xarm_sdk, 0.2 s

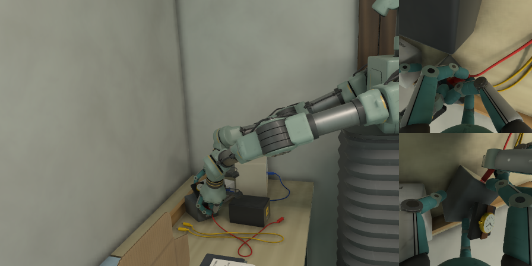R 684 -18 74, 32 29 -90, 63 64 43, 84, tips 0 -49 147, 59 13 145, -36 21 146. L 647 58 36, 21 -31 -93, -52 77 -37, 16, tips 0 -27 101, 10 3 129, -8 6 128. Base. Camera 338 1173 625, 28 -93 -24, -96 -26 -8
right.set_servo_cartesian([683.5, -18.4, 74.2, 154.6, 1.1, 134.9])
right.set_gripper_position(505)
right.move_thumb(0.0, -48.6, 146.7)
right.move_index(59.4, 13.1, 145.3)
right.move_middle(-35.6, 20.9, 145.5)
left.set_servo_cartesian([647.5, 58.4, 35.7, -158.0, 0.2, -145.5])
left.set_gripper_position(95)
left.move_thumb(0.0, -27.4, 100.6)
left.move_index(10.3, 3.3, 128.9)
left.move_middle(-7.7, 5.8, 127.8)
base.move(0.0, 0.0, 0.0)

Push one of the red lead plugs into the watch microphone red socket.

right.set_servo_cartesian([681.8, -19.0, 64.1, 155.8, 0.1, 134.7])
right.set_gripper_position(409)
right.move_thumb(0.0, -48.0, 146.3)
right.move_index(41.4, 21.2, 146.3)
right.move_middle(-39.5, 15.9, 147.5)
left.set_servo_cartesian([647.5, 57.2, 35.6, -158.1, 0.2, -145.6])
left.set_gripper_position(3)
left.move_thumb(0.0, -27.6, 100.6)
left.move_index(4.8, 1.6, 126.4)
left.move_middle(-3.4, 5.1, 125.3)
base.move(-0.1, 0.1, 0.0)
